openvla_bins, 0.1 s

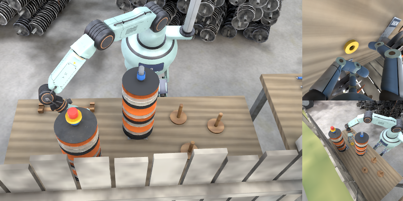R -321 127 1479, 54 61 58, 80 -17 -57, 72, tips 0 28 102, 45 26 147, -45 26 147. Base. Camera 1335, 7 -59 -80

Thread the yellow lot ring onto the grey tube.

127 130 130 128 127 128 130 128 128 128 128 128 128 128 128 128 128 128 128
